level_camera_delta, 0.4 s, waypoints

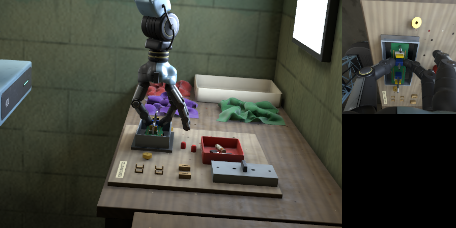R -14 450 1628, 1 100 -1, 100 -1 -4, 18, tips 0 -21 175, 30 95 177, 0 20 177, -30 94 177. Camera 1326, 2 26 97, 100 -7 0

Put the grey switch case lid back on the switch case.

R500500500500500500513t500492500i500525484m500507500r500526484
